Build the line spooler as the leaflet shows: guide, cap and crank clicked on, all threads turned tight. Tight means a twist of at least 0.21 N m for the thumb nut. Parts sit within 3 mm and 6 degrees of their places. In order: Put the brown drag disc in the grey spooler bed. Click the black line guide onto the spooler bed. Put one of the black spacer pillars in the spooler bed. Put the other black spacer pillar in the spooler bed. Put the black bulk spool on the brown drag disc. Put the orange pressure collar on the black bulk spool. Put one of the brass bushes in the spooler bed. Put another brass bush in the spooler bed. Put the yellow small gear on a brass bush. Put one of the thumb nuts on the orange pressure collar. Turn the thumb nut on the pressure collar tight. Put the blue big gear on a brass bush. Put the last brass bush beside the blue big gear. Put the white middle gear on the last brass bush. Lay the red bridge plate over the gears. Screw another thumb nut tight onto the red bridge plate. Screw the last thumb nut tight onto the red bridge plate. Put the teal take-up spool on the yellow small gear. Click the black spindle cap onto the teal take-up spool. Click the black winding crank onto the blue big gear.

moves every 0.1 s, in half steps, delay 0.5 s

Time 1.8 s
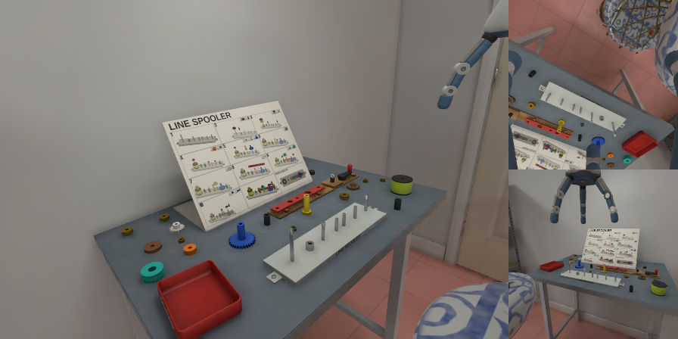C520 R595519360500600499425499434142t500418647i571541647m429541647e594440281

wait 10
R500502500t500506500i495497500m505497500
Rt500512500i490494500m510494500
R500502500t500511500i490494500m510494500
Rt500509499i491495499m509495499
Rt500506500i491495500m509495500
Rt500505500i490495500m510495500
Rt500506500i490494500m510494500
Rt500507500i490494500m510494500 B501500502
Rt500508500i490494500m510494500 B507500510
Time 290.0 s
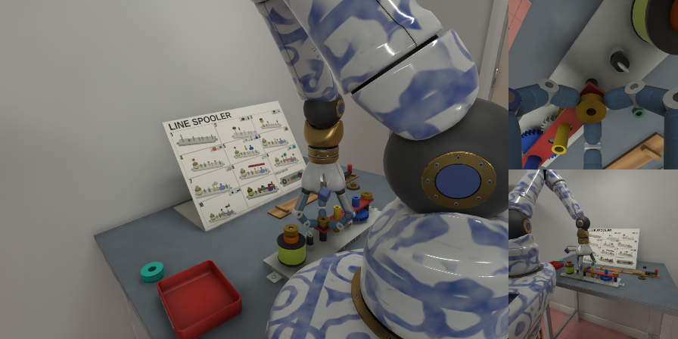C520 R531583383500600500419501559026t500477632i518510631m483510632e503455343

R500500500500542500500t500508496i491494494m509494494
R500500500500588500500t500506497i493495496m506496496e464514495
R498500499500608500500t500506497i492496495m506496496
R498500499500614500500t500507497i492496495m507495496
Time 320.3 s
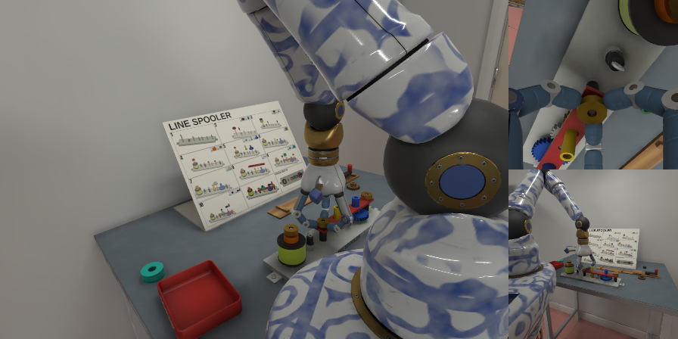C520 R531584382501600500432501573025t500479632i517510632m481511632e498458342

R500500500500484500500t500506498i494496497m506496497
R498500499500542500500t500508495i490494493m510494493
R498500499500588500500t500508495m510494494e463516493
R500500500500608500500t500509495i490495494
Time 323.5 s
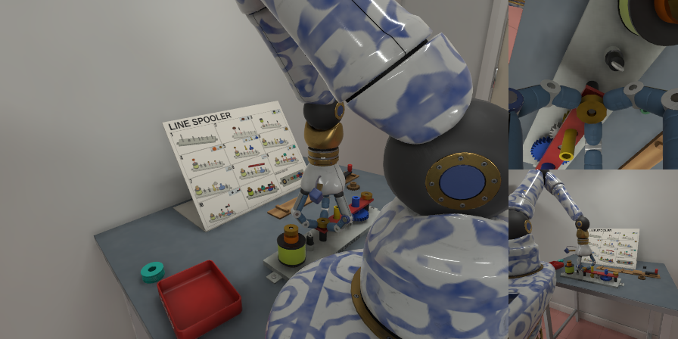C520 R531584382501600500431501573025t500478632i516510632m481510632e498459342

R500500500500474500500
hold
hold
R500500500500502500500t500503501i499500502m501499501
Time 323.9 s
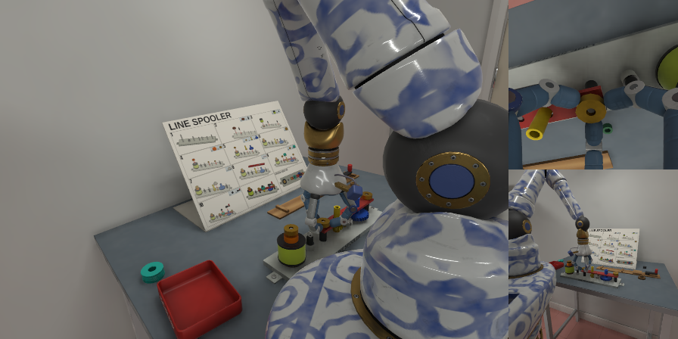C520 R531584382500600499400500499026t500478632i517510632m482511632e508453344

R500500500500510500500t500502500i499500501m501498500
R500500500500548500500t500505498i495497498m505496497
R498500499500588500500t500507495i491494493m510494493e461516492
R498500499500610500500t500508495i490495493
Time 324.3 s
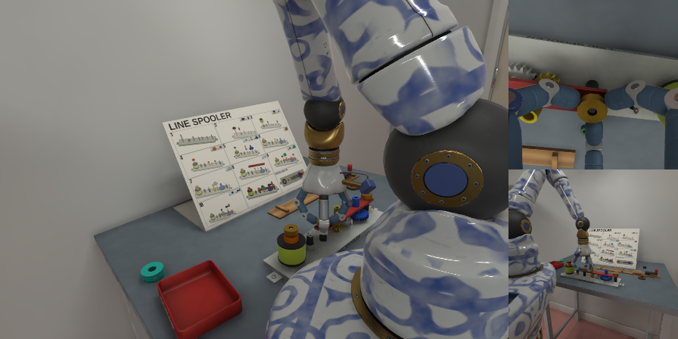C520 R531584382500600499405500469027t500478632i518510631m482511632e511452345

R498498499500614500500t500508496i490495495m510494495
R498498499500612500500i491496496m509495495e455524491
R498498499500606500500t500506497i494497497m507496496
R498498499500568500500t500502499i498499498m503498498
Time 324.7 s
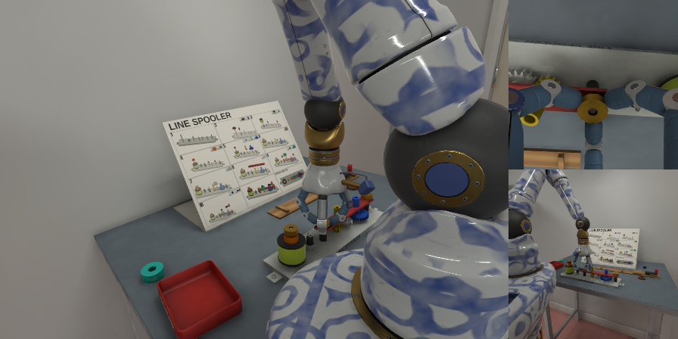C520 R531584382500600500403500475025t500479633i518510632m482511632e509453344

R498500499500520500500t500499499i501500499m500500499
R498500499500458500500t500498499i501500499m499500499
R499498497500410500500i501500499m500500499e532480504
R501498498500388500500
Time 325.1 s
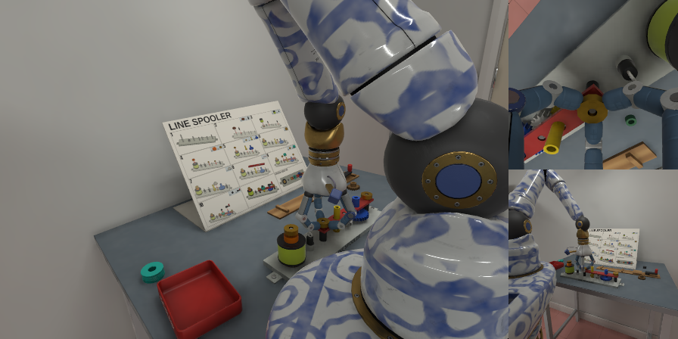C520 R531584382501600500420501560022t500480632i516509631m484510631e500457343

R500498500500384500500
R499500502500386500500e543480506
R499500502500394500500t500500501i500500502m499501501
R500498500500432500500t500502500i499500501m501499500
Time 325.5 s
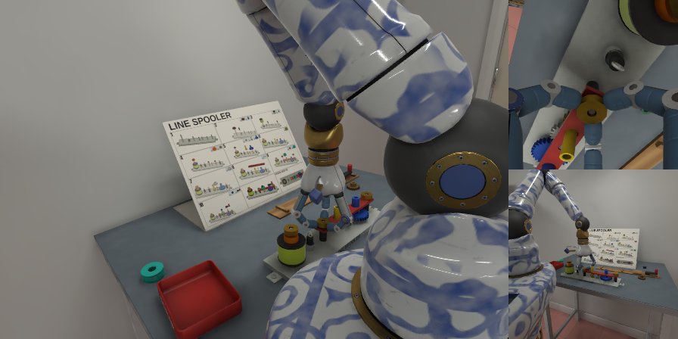C520 R531584382501600500432501573025t500479632i517510631m482510632e498458342

R502498501500482500500t500506498i495497498m506497497
R500500500500544500500t500509496i490495494m510494494e479508497
R498500499500588500500t500506497i494496496m506496496
R498500499500608500500i494497496m505496497
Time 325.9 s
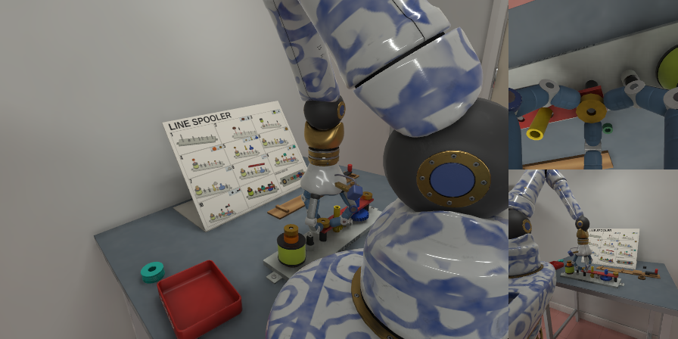C520 R531584382500600500400500499026t500478631i518510630m482510631e507454344

R498500499500614500500t500506497i493497496m506496497e454524492
R498500499500614500500m507495496
R498500499500606500500t500505497i494497496m506496496e456526493
R501500498500568500500t500502499i498499499m502499499
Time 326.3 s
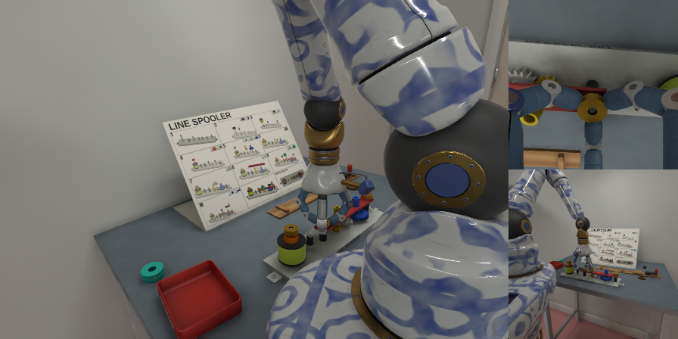C520 R531584382500600500401500483023t500480632i517509631m484510631e509453344

R499500497500520500500t500499500i501500500m500501500
R499500497500458500500t500498500i501501500m499500500
R500500500500410500500
R500498500500390500500i501500500e540476506
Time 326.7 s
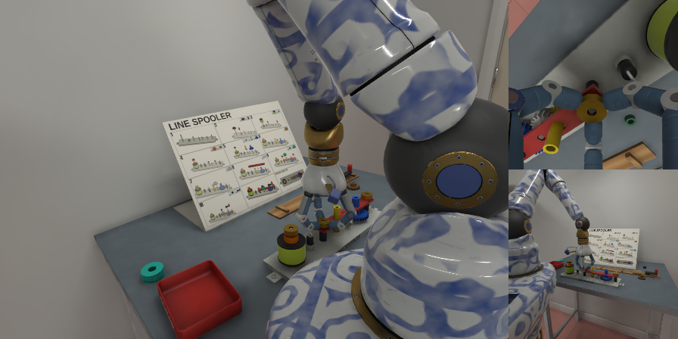C520 R531584382501600500420501559022t500480632i516509631m483510631e500457343

R500498500500384500500m501500499
R500500500500384500500
R502500501500394500500t500500501i499500501m499501501e538484506
R500498500500434500500t500503499i497499499m503499499
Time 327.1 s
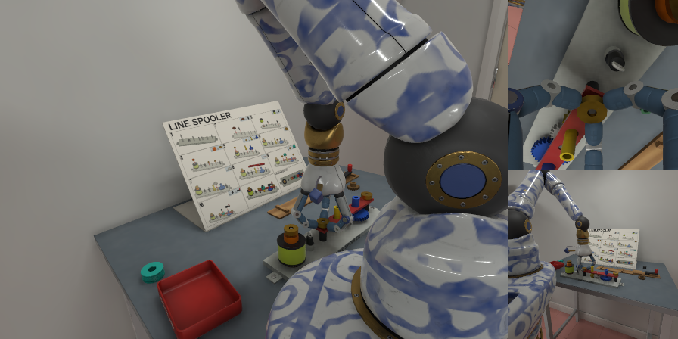C520 R531584382501600500431501573025t500479632i517510631m482511631e498458342

R498498499500484500500t500507497i493496496m507496497
R500500500500542500500t500508496i491495494m509495495
R500500500500588500500t500506497i494496496m506497497
R498500499500610500500t500506497i493496496m506495496e454522492
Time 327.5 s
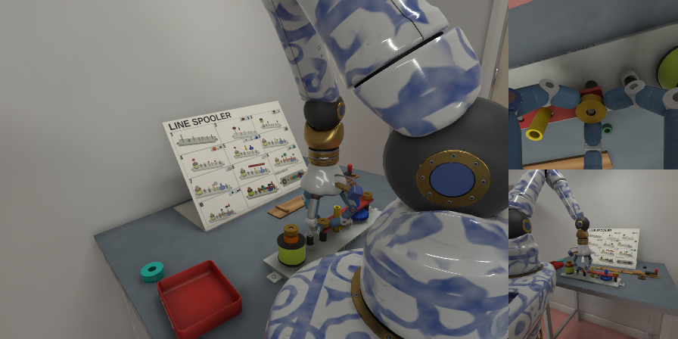C520 R531584382500600500400500499026t500478632i518510631m481510631e507453344

R498500499500614500500t500507497i492496496m507494496
R498500499500614500500i491496495
R500500500500606500500t500506497i493498496m506495496e457526494
R500500500500568500500t500502499i497500499m502497499
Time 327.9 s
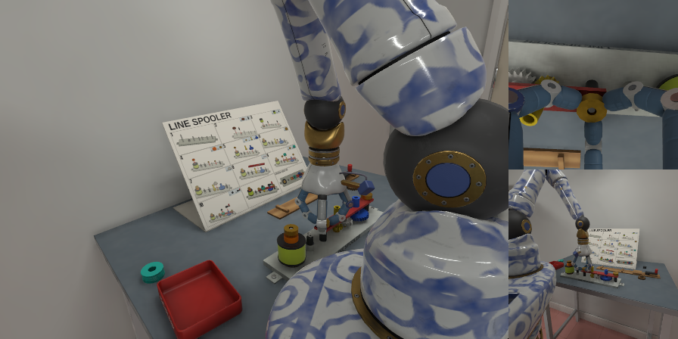C520 R531584382500600500401500483023t500480632i516509631m484510631e509453344

R498500499500526500500t500499500i500502500m499498500
R501500498500490500500t500498500i501503500m497498500
R502500501500500500500
hold
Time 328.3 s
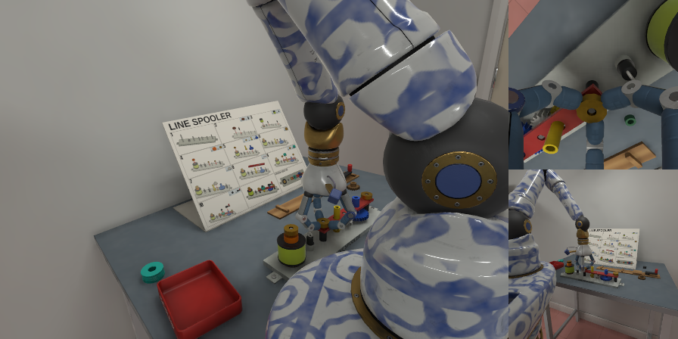C520 R531584382501600500420500560022t500480632i516507631m485511631e500457343

hold
hold
hold
hold
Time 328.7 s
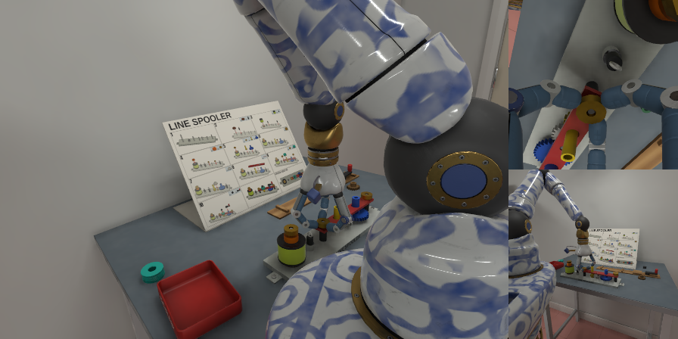C520 R531584382501600500438500578025t500478632i517508631m484514631e496459342

R500500500500492500500
R500500500500454500500m500498499
R500498500500412500500e532480504
R500498500500390500500
R500498500500386500500
R500500500500386500500e541480505
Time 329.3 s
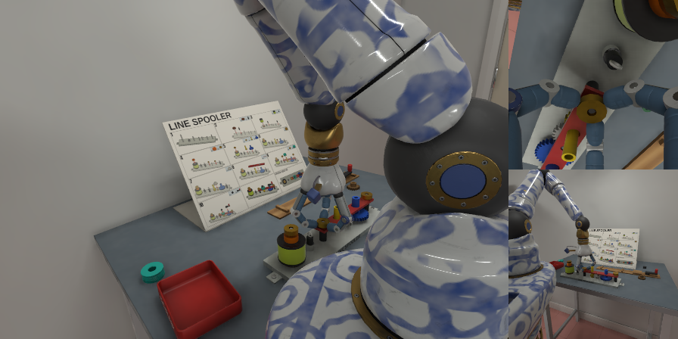C520 R531584383501600500441500581026t500478632i518509631m483512631e496460342

R502500501501394498500m501501500
R500500500501432498500
R500498500500476500500
R500498500500496500500
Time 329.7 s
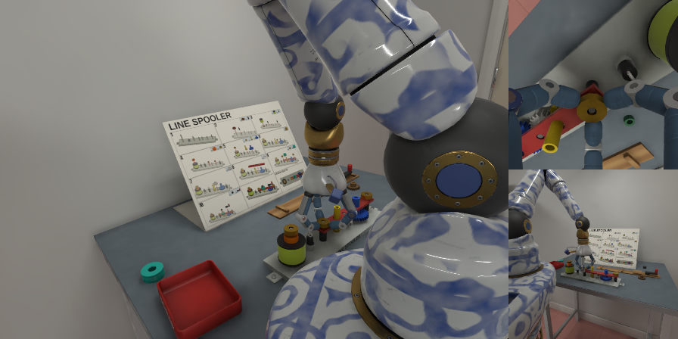C520 R531584382501600500408501540026t500478632i518509631m482510631e502456343

hold
Ri501502501m497500502
Rt500501500i500502502m498499502
Rt500503501i499500502m500499502
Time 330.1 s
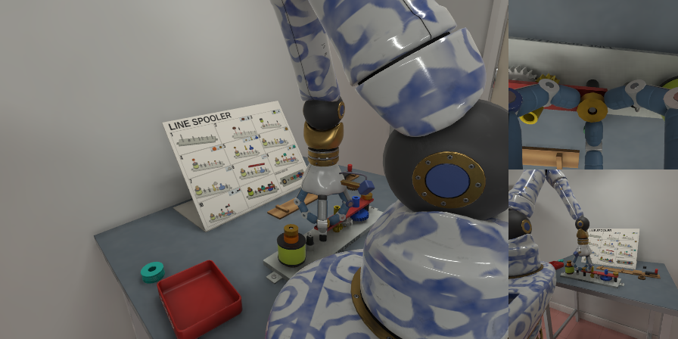C520 R531584382501600500404501471026t500478632i518510631m483511631e510452344

Rt500505501i496498501m503498501
Rt500500501m504498500
Rt500499499i500500499m505497499
Rt500507495i490494493m509495494
R500502500t500516490i482489485m517490486
R500500500500502500500i481489485m517490485
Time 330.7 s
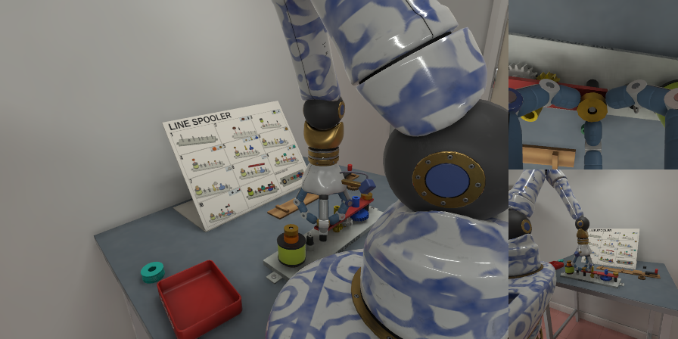C520 R531584382501600500405501469027t500478633i519511633m481511632e510452344

R500500500500516500500t500514492i482490487m516490488
R500498500500530500500t500515491i481490486m517489487
R500498500500536500500t500516490i479489484m518488485
R500500500500538500500t500517489i477490483m518486484e482506499
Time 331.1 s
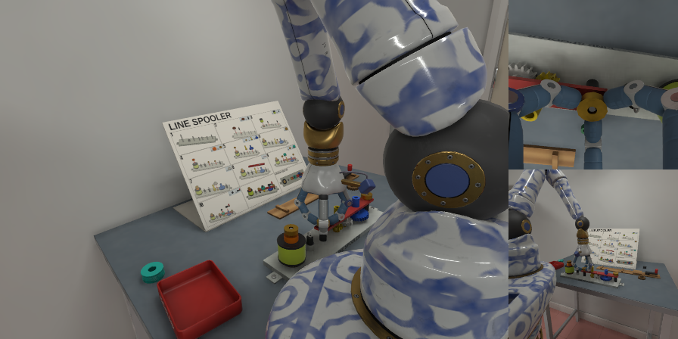C520 R531584382501600500405501469022t500480632i517509632m484509632e510452344

R500500500499538502500t500516489
R500498500500538500500t500516490i479491485m516484485
R500498500500538500500t500515490i479492485m514484486
R500498500500538500500t500515491i479494486m513483487e481508496
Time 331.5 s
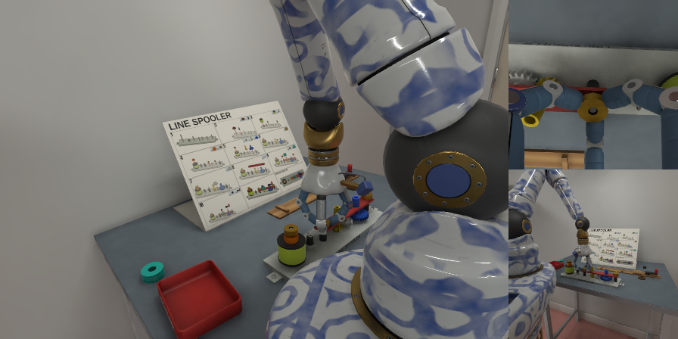C520 R531584382501600500402501482021t500481632i517508632m486511631e509453344

R500498500501538503500
R498498499502536501500t500514491i479496487m512482487
R498500499500522500500i479497487m511482487
R498500499500508500500
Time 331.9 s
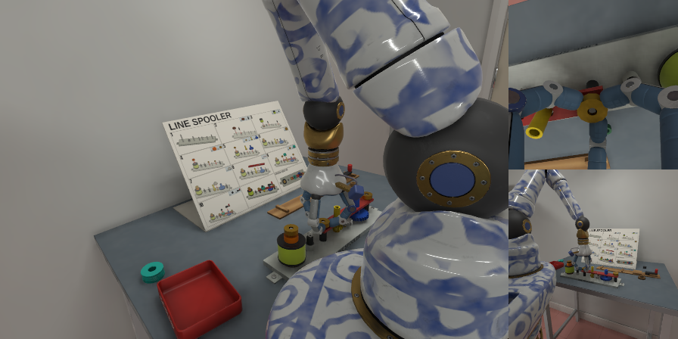C520 R531584382501600500400501509021t500481632i517506631m488513631e506454344

Ri479498488m510482488
hold
Rt500510494i485496491m511489491
R500498500t500504498i494499498m504496498
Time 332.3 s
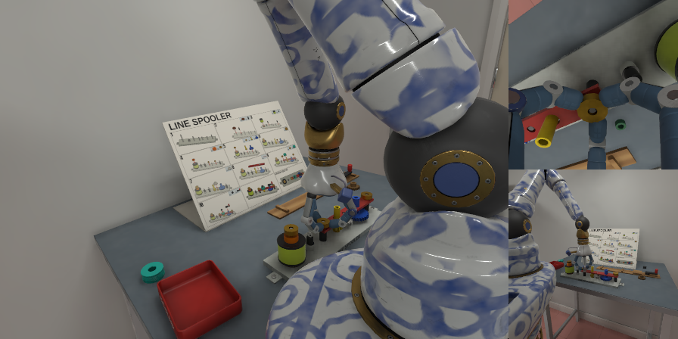C520 R531584383501600500406501534021t500481632i518505631m487512631e503455343

R500496500t500499500i500499500m501501500
Rt500499500i501500500m500501500
R498494499t500498499i501501499m499500499
R500474500t500498499i501502499m498500499
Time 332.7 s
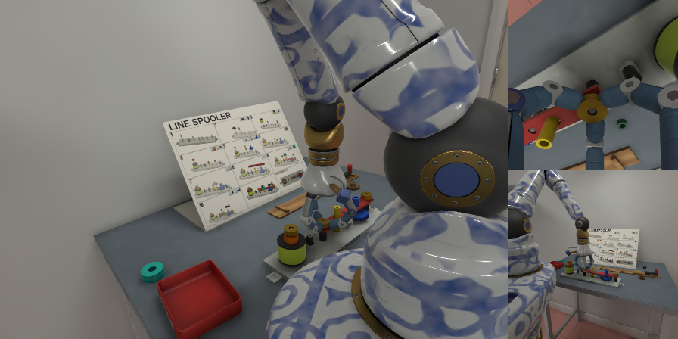C520 R531584383501600500406501535021t500481632i517506631m486510631e503455343

R497452498t500496499i504504499m495502499e501482454
R476438493498498499500i503505500m494501500
R451440489498494499500t500499501i501504501m496500501
R422464484498490499500t500495501i504506501m493502501
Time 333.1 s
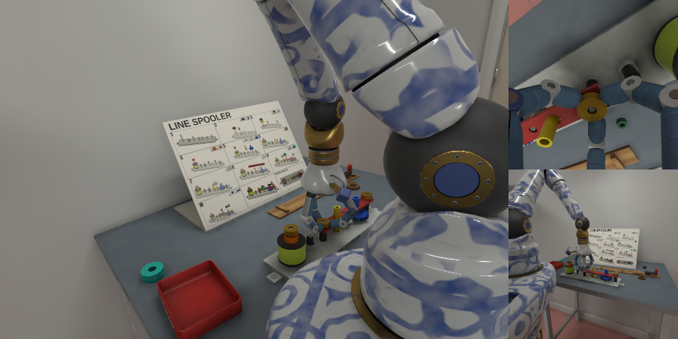C520 R531584383501600500406500535025t500478633i520505633m485513633e503455343

R401492481500488500500t500491504i509507505m490504505e470506444
R389508481500488500500i508506504e460518452
R387512477500490500500e461520460
R388514478499490502500i502502501e463522463
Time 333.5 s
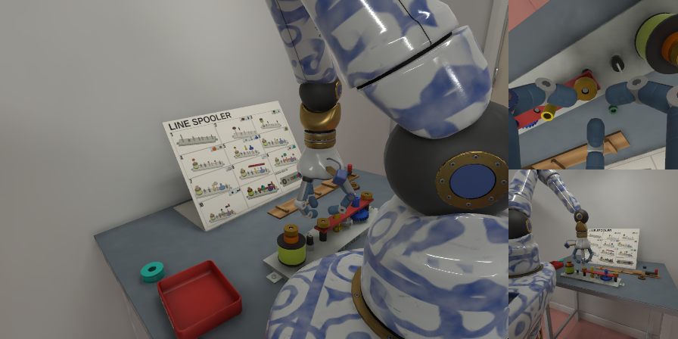C520 R528574382501600500406500534033t500474632i522509632m480514632e503452334

R388514478499488502500e463524468
R388514478499488502500e465528469
R388514478499488502500e466528471
R388514478499488502500e464530475
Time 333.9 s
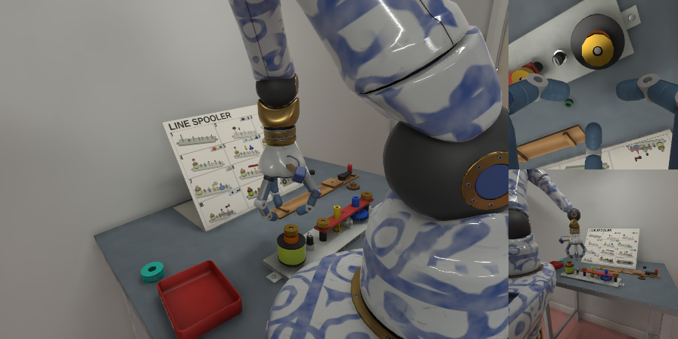C520 R507572378501600500404501527051t500466636i529516636m471517636e498452321

R387514477501488503500e464534475
R388514478501490503500e464536478
R391514477498490503500e466538483
R393518478498488503500
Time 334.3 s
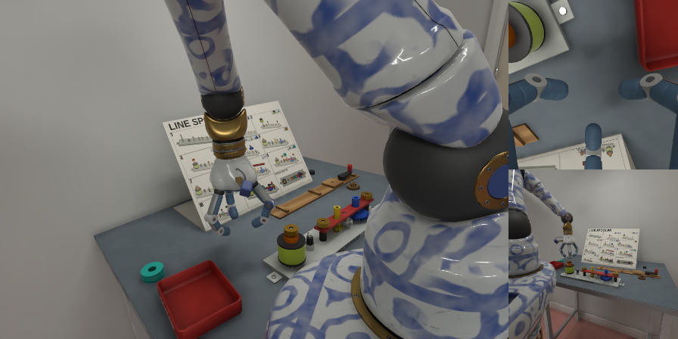C520 R484575374502600500402502519053t500466636i531517636m470517637e490458313

R398526481499488502500
R426532485501490503500
R452534491501494503500
R477522496
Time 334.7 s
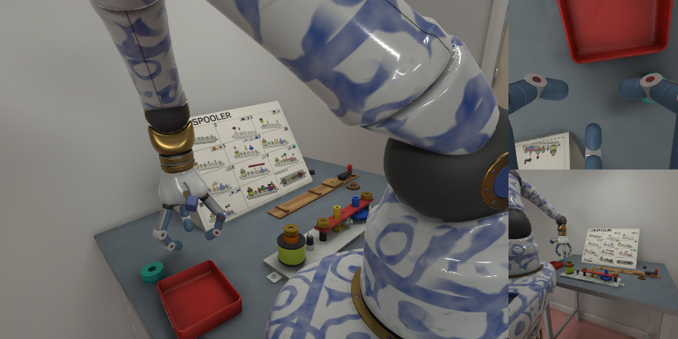C520 R461578369502600500401502512053t500465636i531517637m470517637e482465307

hold
hold
hold
R502510504499494502500
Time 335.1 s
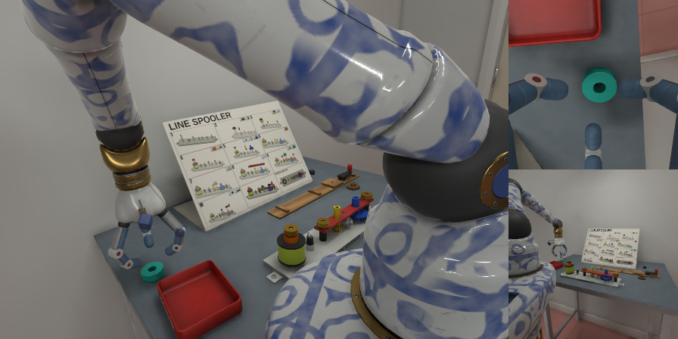C520 R443584366502600500400502504053t500465636i531517637m470517637e474474306

R504524505499488502500
R504536505499484502500
R503538502499486502500t500501499i498499497m502499497e488518509
R500532500501492503500t500502498i498499500m501499500e488518505
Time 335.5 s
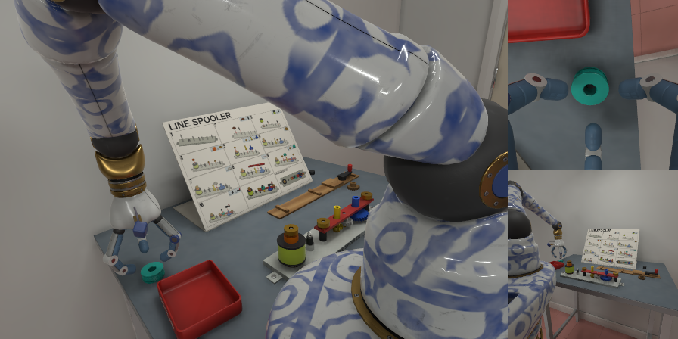C520 R441586366501600500400501504053t500465636i531517637m470517637e473476306

R500524500502496501500t500505497i494497498m505497498
R500514500t500501499i498499499m501499499
Rt500503499i495497497m505497497
Rt500506498i492495495m509495495
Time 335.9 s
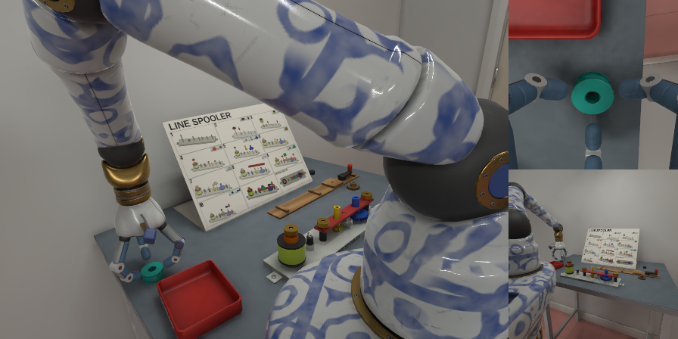C520 R442591366500600499400500495053t500466636i531517636m470517637e472478309

Rt500499499i502501499m498501499
Rt500497500
Rt500496500i506503501m494503501
Ri503502501m497502501
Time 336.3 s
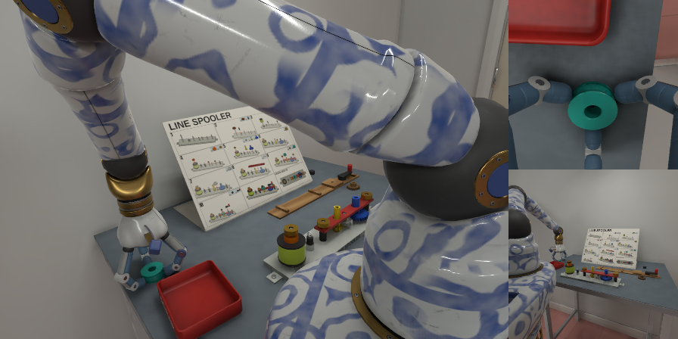C520 R442596366500600500400500493045t500469634i526515634m473515635e470481310

Rt500500501i499500499m501500499
R500500500t500503500i495497498m505497498
R500502500i497498499m503498499
Rt500504499i496498500m504498500
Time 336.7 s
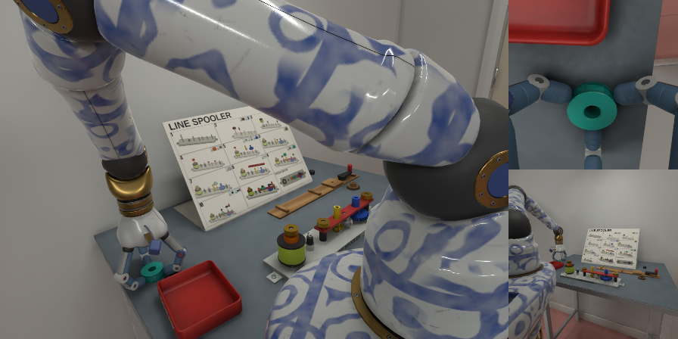C520 R442595366500600500400500493046t500468633i527515633m473515633e470481310

Ri497498501m504498501
Ri496498501
Rt500503499i499500499m501499499
Rt500506498i496498497m504498497
Rt500508497i493496496m507496496
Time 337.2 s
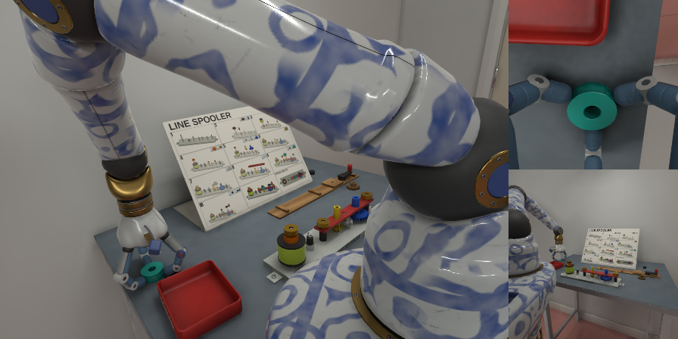C520 R442596366500600500400500493043t500470633i525514632m475514632e470481310

Ri492495496m508495496
Rm508495496
hold
hold
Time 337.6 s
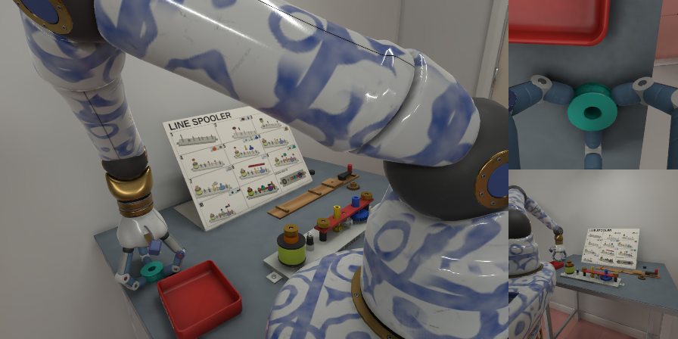C520 R442596366499600500400499493039t500472633i524514633m476514633e470481310

R511478504
R527458506
R558450515500498500500
R586458523500496500500
